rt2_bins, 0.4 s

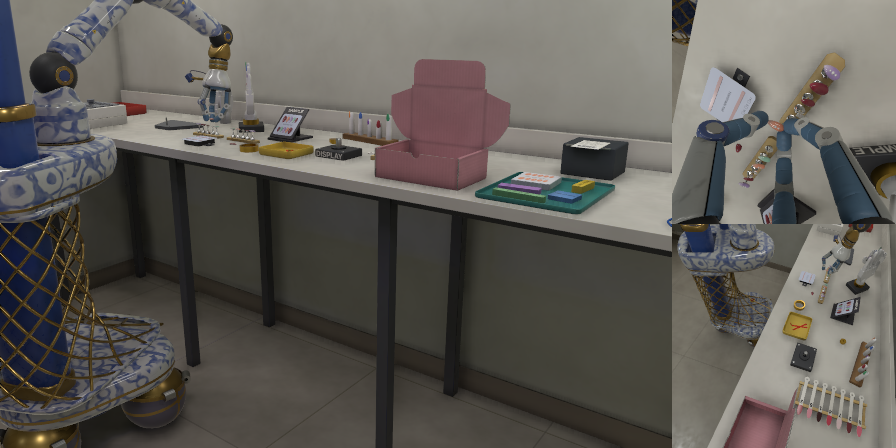R 497 -232 865, -20 8 -98, 91 -37 -21, 14, tips 0 -29 147, 7 4 147, -7 4 147. Base. Camera -1387 -1100 1153, 92 23 -30, 24 -97 -1

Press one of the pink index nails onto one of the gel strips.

0 85 125 118 117 98 123 235 128 128 128 128 128 128 128 128 128 128 128 128
